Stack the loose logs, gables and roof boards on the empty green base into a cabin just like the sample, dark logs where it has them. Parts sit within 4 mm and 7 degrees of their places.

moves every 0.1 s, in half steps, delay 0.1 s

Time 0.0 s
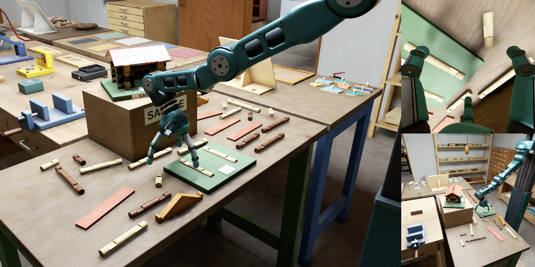C526 R480646512500600500420500560148t500416653i573542653m427542653e519563491

hold
R493498496499496501500t500506500i495497500m505497500
R486496488497488506500t500512500i490494500m510494500
R471490478491476511500t500511500i490494500m510494500
R457484466487464518500t500509500i491495500m509495500
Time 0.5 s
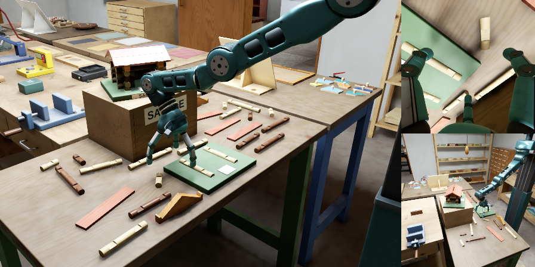C526 R477645509496600496414498552130t500427653i563537653m437537653e517562490

R439472459487450526500t500506500i491495500m509495500
R429464451485436534500t500505500i491495500m509495500
R426450457486428538500t500505500i492495500m508495500
R433440470492424544500t500507500i497498500m503498500
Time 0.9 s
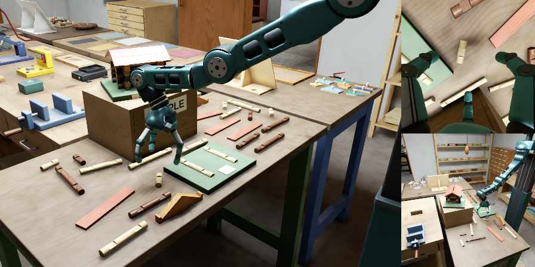C526 R462636499478595480403480510109t500434653i553531653m447531653e515563485

R448432494500426547500t500508500i497498500m503498500
R467424520509432547500t500504501i490494500m510494500
R489422546519444543500t500498500i499499500m501499500
R509426565526456539500t500501499
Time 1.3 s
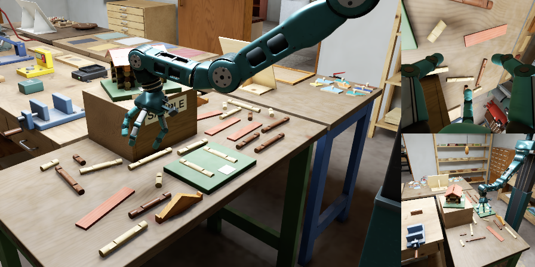C526 R454622501462587469418453467096t500440653i547527653m453527653e519568483

R530430579533468535500t500502499
R548432589539478529500
R565436592542488524500
R577442593540496520500
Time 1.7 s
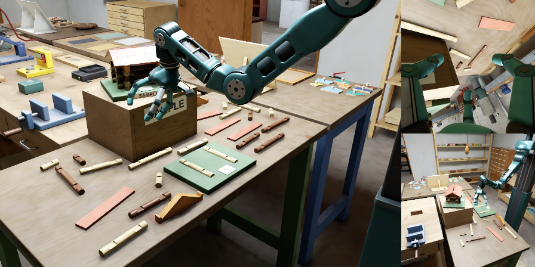C526 R463605521446583485442450435100t500442652i550529653m450529653e532579486

R584448589539504515500
R590452586539510512500
R595456581538514508500
R598460575535518505500
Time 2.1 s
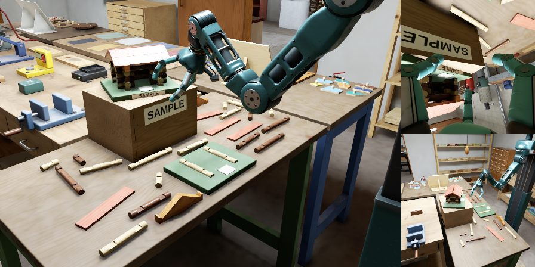C526 R479595538439579508444463426100t500442652i550529653m450529653e541584487

R591468568530518502500
R579476555525518501500
R558484538518514499500
R537490525511510497500
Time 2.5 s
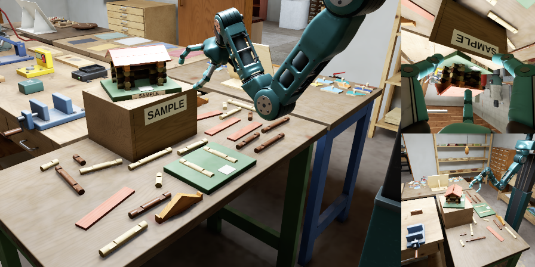C526 R498588552440573532435478428100t500442652i550529653m450529653e551589486

R519496515507506499500
R507500504
hold
hold
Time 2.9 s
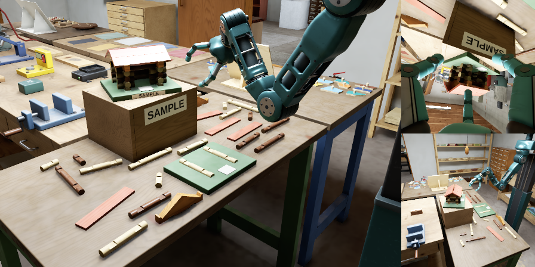C526 R502587555441572537432481429100t500442652i550529653m450529653e553590486

R500498500t500501500
R500488500507500504500t500507500i495497500m505497500
R499476499511502512500t500512500i491495500m509495500
R492466488508512523500t500511500i490494500m510494500
R482460478500524535500t500511500i490494500m510494500
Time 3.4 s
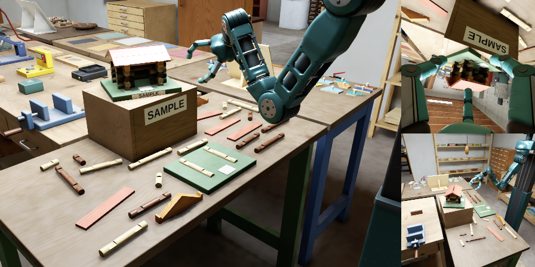C526 R502584555438567541432481429085t500450653i545526653m455526653e554591485

R468470467489536549500t500511500i490494500m510494500
R460480461476542562500t500512500i489494500m511494500
R457488458467540570500t500512500i489494500m511494500
R459494456461536572500t500505500i495497500m505497500
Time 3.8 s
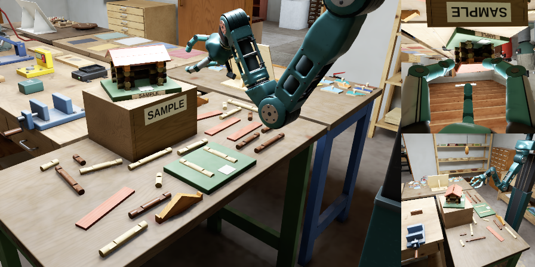C526 R494577548429545554430446453057t500465653i532519653m468519653e553592480

R463498455453532572500t500508498i490494497m510494497
R467500457448526571500t500502500i497498500m503498500
R469500455443522568500t500504499i495497498m505497498
R470500454437518565500t500512496i485491494m515491494
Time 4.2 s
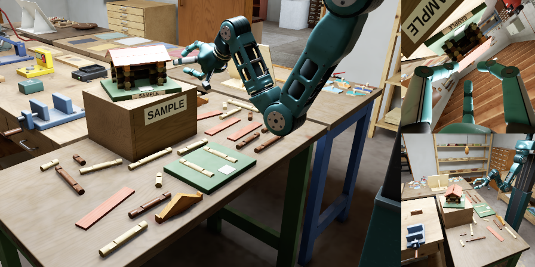C526 R486576538423525559464407493040t500472652i524514652m476514652e556595475

R473500454432514562500t500501500i497499500m502499500
R476500454429512559500t500507498i491495497m509495497
R479500451425512552500t500494503i508504504m493504504
R482500451422512546500
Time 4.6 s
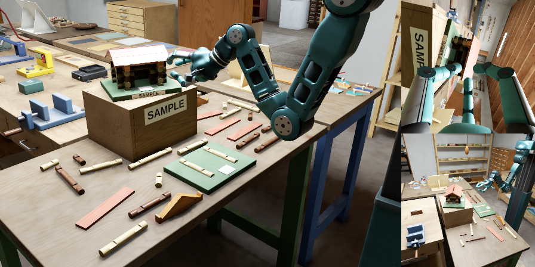C526 R480576528420520557509411544022t500479650i516509649m484509649e561596472

R484502451418512539500m493504503
R486508450416514533500
R489520450414518523500
R490538452413520516500
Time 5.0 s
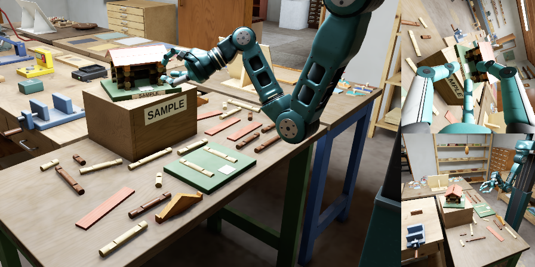C526 R477578516420532550535458583037t500473653i523513653m477513653e564598469

R490560452415526503500
R493582455417530491500
R493604460424530475500
R492620469433528461500
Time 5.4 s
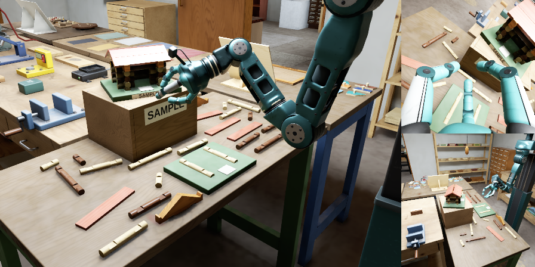C526 R475594506430561537554512583037t500473653i523514653m477513653e566599465

R492628480443526449500
R493628487454520442500
R493618493463514441500
R494604497472508444500
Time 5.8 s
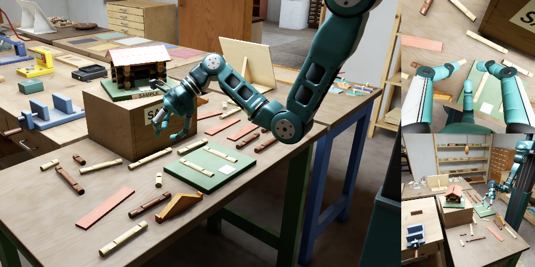C526 R475622501466593515574516566037t500473653i523514653m477513653e559597468

R496580498480504456500
R499556499485502470500
R500536500489500480500
R500522500493500487500
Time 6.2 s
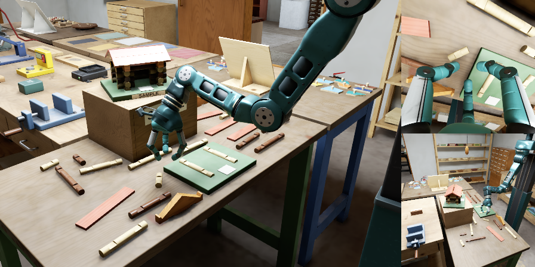C526 R475639500496600502579502562037t500473653i523514653m477513653e547591475

R500510500
hold
hold
R489514505500504500500
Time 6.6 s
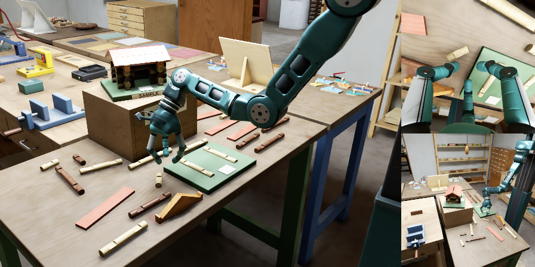C526 R475640500500600500579500562037t500473653i523514653m477513653e544590476

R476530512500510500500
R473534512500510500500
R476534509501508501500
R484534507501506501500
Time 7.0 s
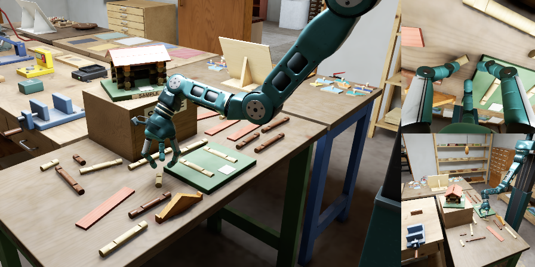C526 R470646502500600500582500557037t500473653i523514653m477513653e541588478

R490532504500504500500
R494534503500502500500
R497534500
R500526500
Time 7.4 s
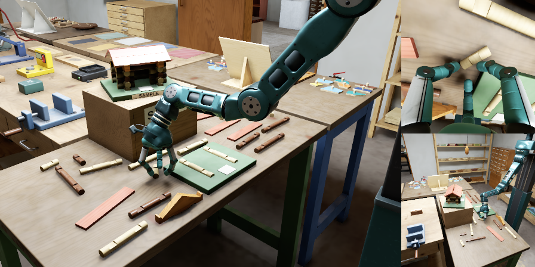C526 R468654503500600500584500555037t500473653i523514653m477513653e538586479

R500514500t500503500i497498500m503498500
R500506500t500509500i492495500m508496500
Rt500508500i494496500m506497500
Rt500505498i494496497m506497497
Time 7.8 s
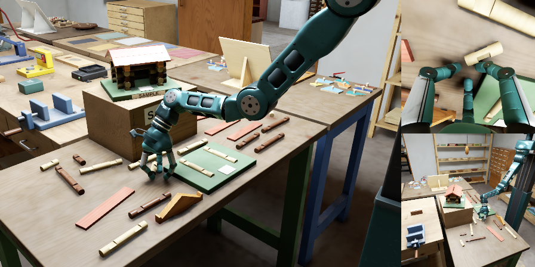C526 R468657503500600500584500555027t500479653i519511653m481511653e538585479

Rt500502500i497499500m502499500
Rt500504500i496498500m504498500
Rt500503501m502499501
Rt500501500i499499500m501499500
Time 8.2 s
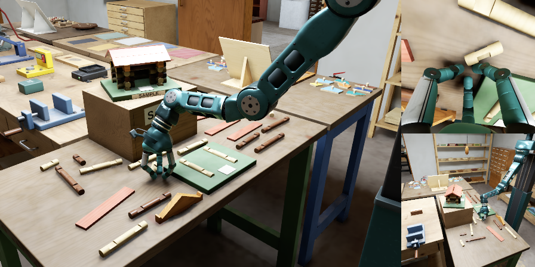C526 R468657503500600500584500555017t500483652i514508653m485509652e538585479

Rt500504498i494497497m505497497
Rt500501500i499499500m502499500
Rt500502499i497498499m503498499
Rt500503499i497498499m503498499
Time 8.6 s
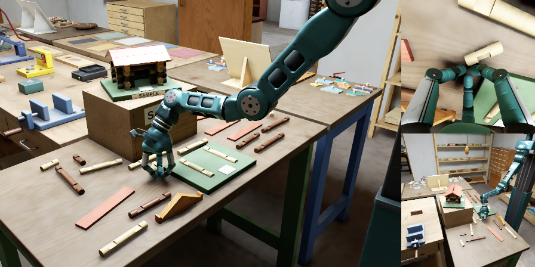C526 R468657503500600500584500555010t500486652i511506651m488507651e538585479

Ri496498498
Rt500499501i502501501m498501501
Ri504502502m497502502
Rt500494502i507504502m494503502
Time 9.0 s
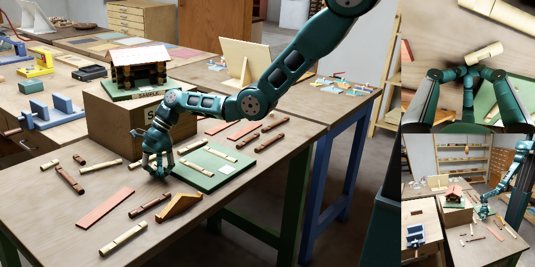C526 R468657503500600500584500555009t500487652i511506651m489506651e538585479

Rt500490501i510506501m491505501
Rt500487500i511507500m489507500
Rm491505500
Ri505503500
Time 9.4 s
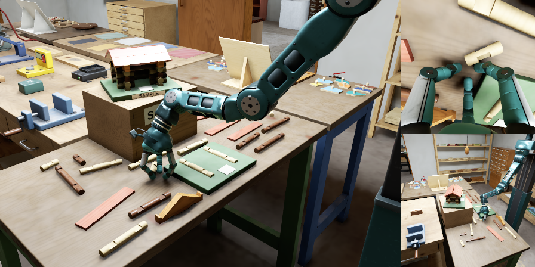C526 R468657503500600500584500555034t500474652i522512652m479512652e538585479

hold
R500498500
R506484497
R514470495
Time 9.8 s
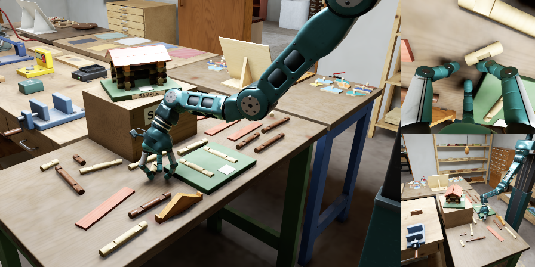C526 R468656503500600500584500555038t500473652i524514652m476514652e538585479

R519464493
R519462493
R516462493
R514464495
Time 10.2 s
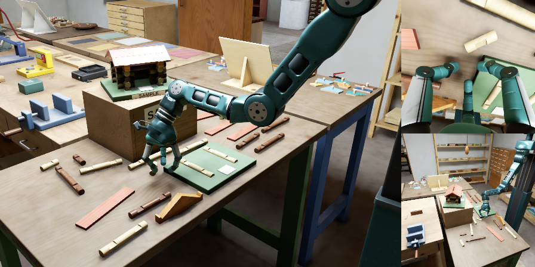C526 R472648502500600500584500555038t500473652i524514652m476514652e543589477

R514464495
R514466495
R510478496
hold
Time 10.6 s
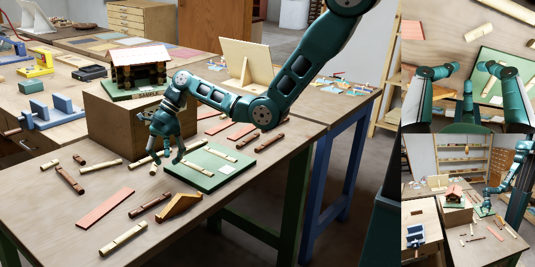C526 R475641500500600500584500555038t500473652i524514652m476514652e545590475

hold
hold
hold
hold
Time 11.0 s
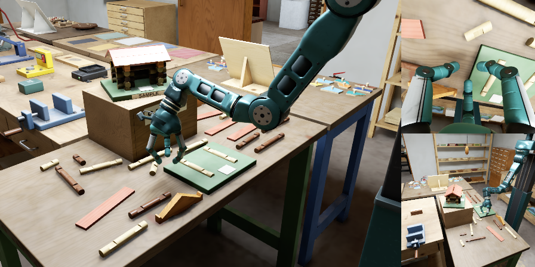C526 R475641500500600500584500555038t500473652i524514652m476514652e546591475

R500492500503500503500t500504500i496498500m504498500
R500482500504498507500
R500468500507488513500t500504500i496498500m504498500
R500460503511476520500t500501500i499500500m501500500
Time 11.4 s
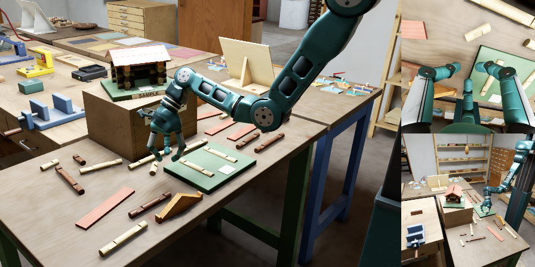C526 R475638500496600502583502556031t500476652i521512652m479512652e547591475

R498464504516456526500t500504499i495497498m505497498
R497474506523438528500t500502500i498499500m502499500
R493482507530430526500i498499499m502499499
R491490508535428525500t500503499i496498499m504498499
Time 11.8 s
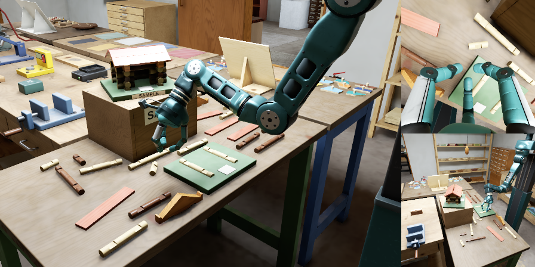C526 R474631502475596511556505583025t500479652i518510652m482510652e551593474

R491496508539426521500t500501500i500500501m501500500
R491498508543428517500t500503499i496498499m504498499
R490498510548430513500t500499501i502501501m498501501
R490500510551430510500
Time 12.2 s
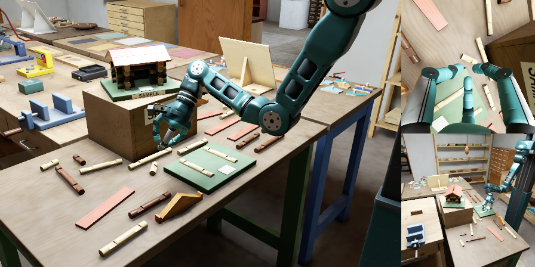C526 R472630504452586519506481598019t500481651i515509651m485509651e552594473

R490500510551430504500
R488500508554432499500
R488500508555434494500
R488500508554436490500
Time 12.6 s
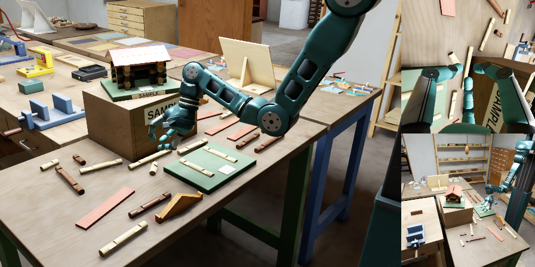C526 R469629506438575523455443568024t500480652i517510652m483510652e551593472

R488498511553434486500
R488500511553434480500
R487500510550434477500
R487500510547434474500
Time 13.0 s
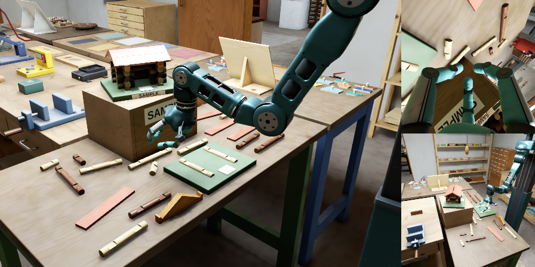C526 R467629508437575521428433520024t500480652i518510652m483510652e548593471

R487502510543434470500
R487504510541432467500
R487508510538430467500
R488516511532428467500
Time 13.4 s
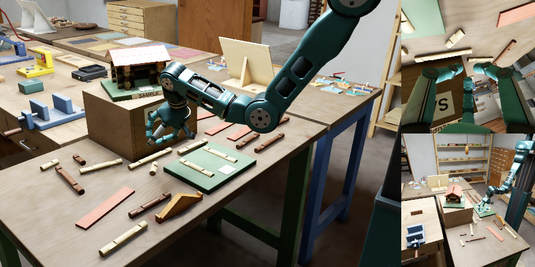C526 R464630510445582515420454461024t500480652i518510652m483510652e542590470

R488532511525426465500
R487544512518430464500
R491550508509448469500
R493548504502470479500
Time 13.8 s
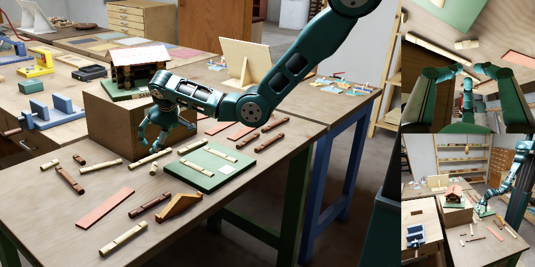C526 R462638513463593504445482419024t500480652i518510652m483510652e536586471

R499536501499488487500
R500520500499496493500
R501510499
R500502500
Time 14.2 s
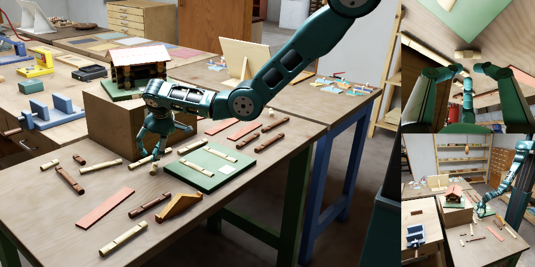C526 R461645513471596501451486414024t500480652i518510652m483510652e531583473

hold
hold
R500522500500502500500
R500540500500504500500
R500536500
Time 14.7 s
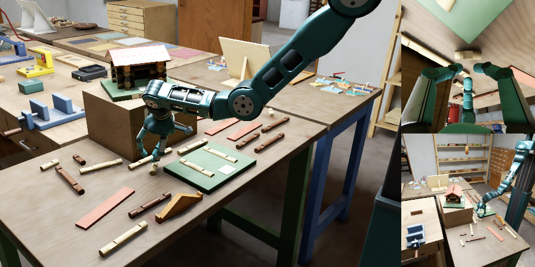C526 R461647513471596501451486414024t500480652i518510652m483510652e531583473

R500522500
R500512500
hold
R496508498
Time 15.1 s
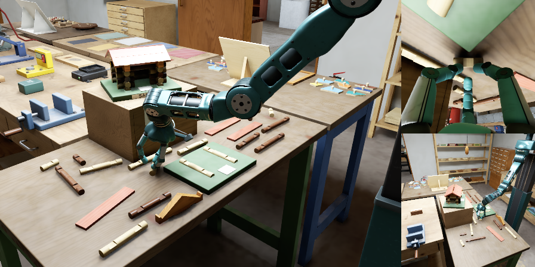C526 R461652513471596502450486415023t500480652i517510652m483510652e530582474

R489508500
R486508500i501500501
R484508498t500498501
R486508500
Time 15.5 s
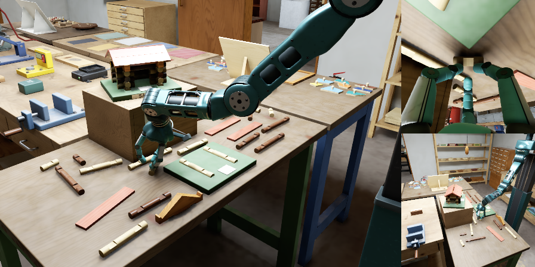C526 R460651513470596502450486415023t500481652i517510652m483510652e528580474

R487506498i502501502
R490500498
R493494498t500497502
R494494500
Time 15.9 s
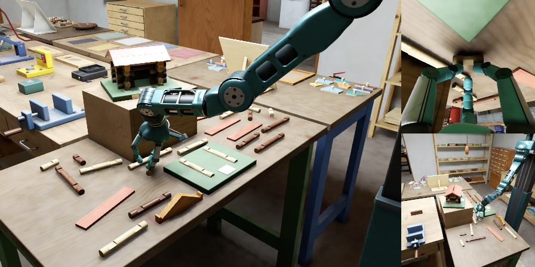C526 R457651513471596502450486415023t500480652i517510653m483510652e525577475

Rt500499500i500500499
Rt500501499
hold
R500498500t500498500i502501500m497502501
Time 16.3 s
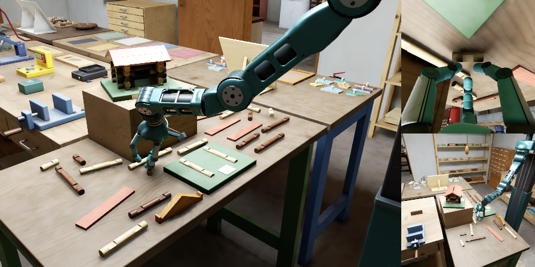C526 R456651513471596501450486415025t500478653i518510653m483510652e524577475

R500494500t500492500i507504500m492504501
R499486501t500487500i512507500m488507500
R500476500500500503500t500484500i515508500m486508500
R500470500498498504500t500483500i516509500m484509500
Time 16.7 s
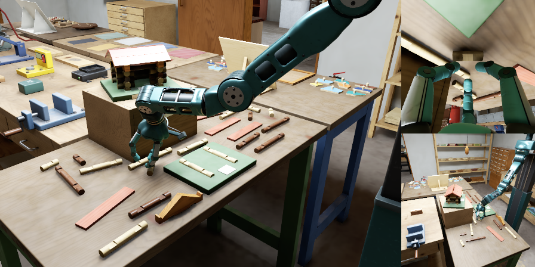C526 R456648513471596501450486415044t500469653i526515652m474515653e525578474

R499480499500496506500t500483500i516509500m484509500
R497492500500496508500
hold
hold
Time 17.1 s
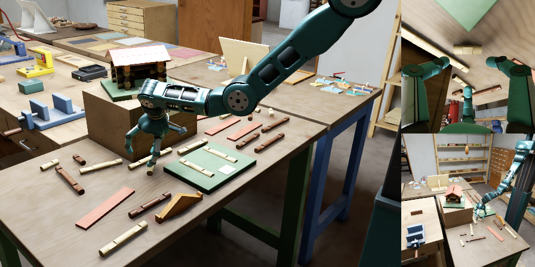C526 R456645513466594500452483414080t500451653i542524653m458524653e528580474

R500502500
hold
hold
hold
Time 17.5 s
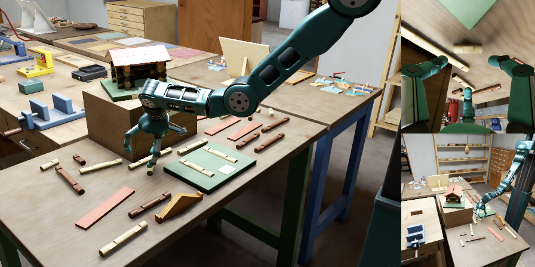C526 R456645513466594500453483414085t500449653i544525653m456525652e528581474

R500518500
R500538500
R500542500
R499536501
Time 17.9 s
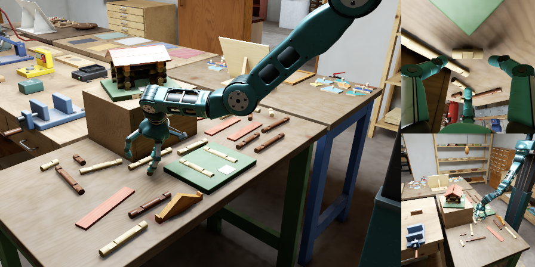C526 R456651513466594500453483414085t500449653i544525653m456525652e527580474

R499524501
R501514501t500503500i498499500m502499500
R503506500t500508500i493496500m507496500
R501502499t500501500i498499500m502499500
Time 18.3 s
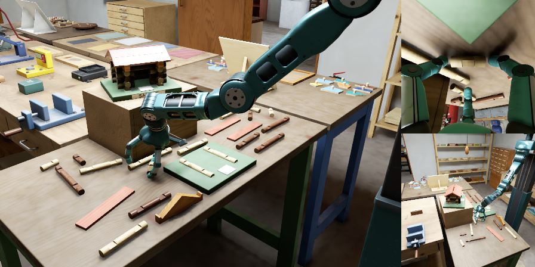C526 R456655513466594500453483414083t500451653i543525652m457525652e526578475

Rt500505499i493496499m507496499
Rt500505499i493496499m507496499
hold
Rt500505499i495497499m505497499
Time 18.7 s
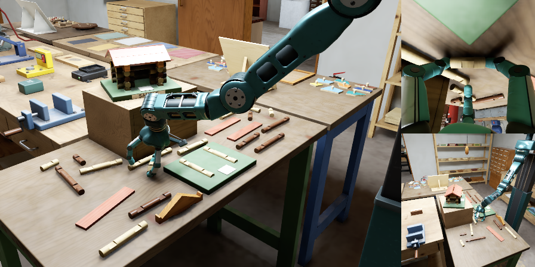C526 R456655513466594500452483414067t500457652i536521652m465520652e526578475

Rt500506499i495497499
Rm503498500
Ri494497499
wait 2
R500492500
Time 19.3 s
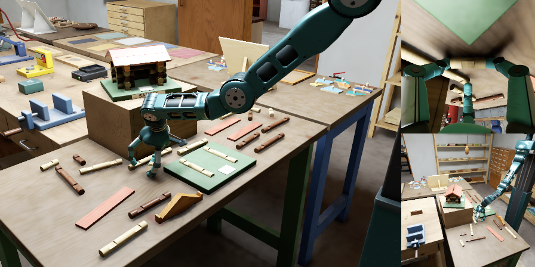C526 R456655513466594500452483414063t500458652i536521652m470517651e526578475

R501482501
R507468502500502500500
R517460503500506500500
R545458510499514499500
